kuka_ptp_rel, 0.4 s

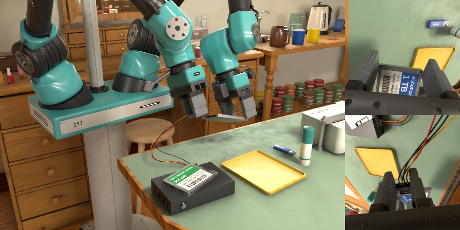R joints -17 39 106 125 -25 154, 583 -23 122, 40 7 -91, -92 4 -40, 23. L joints -9 40 107 112 -28 154, 595 122 81, 40 7 -92, 92 -5 39, 69. Camera 1167 -536 422, -74 56 -37, 61 79 -2

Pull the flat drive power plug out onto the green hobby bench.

R: PTP_REL {A1 0.80, A2 0.84, A3 -0.55, A4 3.76, A5 -0.43, A6 -2.14}
R: GRIP(13.0)
L: PTP_REL {A1 0.37, A2 0.30, A3 -0.93, A4 1.56, A5 -0.76, A6 -2.20}
L: GRIP(57.0)
